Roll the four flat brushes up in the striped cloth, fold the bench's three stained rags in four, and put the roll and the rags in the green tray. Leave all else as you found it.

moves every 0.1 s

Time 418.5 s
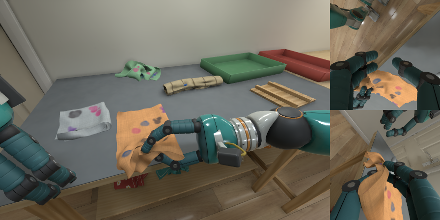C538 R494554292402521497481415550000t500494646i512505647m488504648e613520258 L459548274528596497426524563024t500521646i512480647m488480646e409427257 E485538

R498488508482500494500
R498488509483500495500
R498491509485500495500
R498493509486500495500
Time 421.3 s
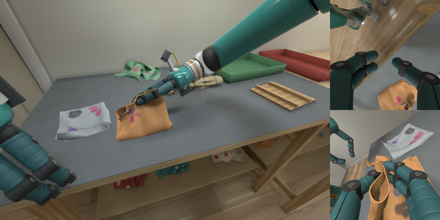C538 R484551326415533458479552583000t500494646i512505647m488504648e566481304 L459548274528596497426524563024t500521646i512480647m488480646e409427257 E485538

R498502504e488500500
hold
hold
hold
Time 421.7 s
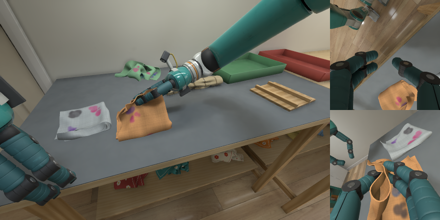C538 R484551327415533458479553583000t500494646i512505647m488504648e563482304 L459548274528596497426524563024t500521646i512480647m488480646e409428257 E485538

R500500500
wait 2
R500503502500500499500
R499505504500500498500
R498507505500500497500e488502500
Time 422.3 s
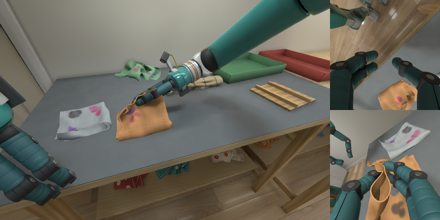C538 R484552327416534458480553583000t500494646i512505647m488504648e562483303 L459548274528596497426524562024t500521646i512480647m488480646e409428257 E485538

R498506505501500497500i500482491e487500500
R498503504t500516491i500488494m500488493e493500500
R499500503500502500500t500506496i500495497m500496497e498500500
R500501502500502500500t500491499i500509499m500510499
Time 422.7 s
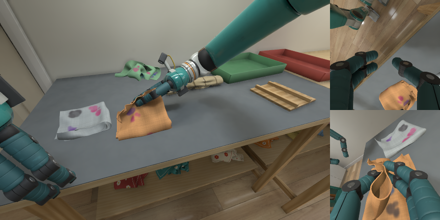C538 R483554329416536459482553583000t500494646i512506647m488504648e558483303 L459548274528596497426524562024t500521646i512480647m488480646e409428257 E485538

R500499503500502500500t500497499i500501499m500503499
R499501503500502500500t500489500i500510500m500512499
R499501503500502500500t500495500i500504500m500505500
R499500503t500488500i500512500m500512500
